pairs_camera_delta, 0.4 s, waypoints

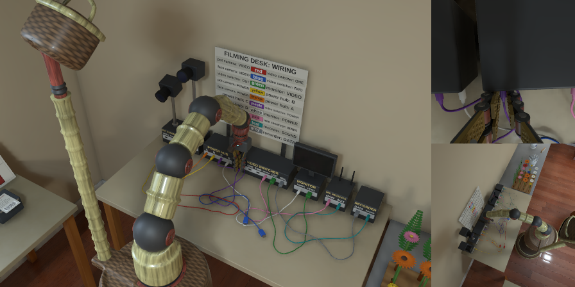R 113 112 2024, 2 78 63, 86 31 -41, 12. Base. Camera 2271, -1 -78 -63

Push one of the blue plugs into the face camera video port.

position x=+0 y=+0 z=-2 rotation rx=+0.0 ry=+0.1 rz=+0.0 grip=+12 | base forward=+0 left=+0 turn_left=+0.0
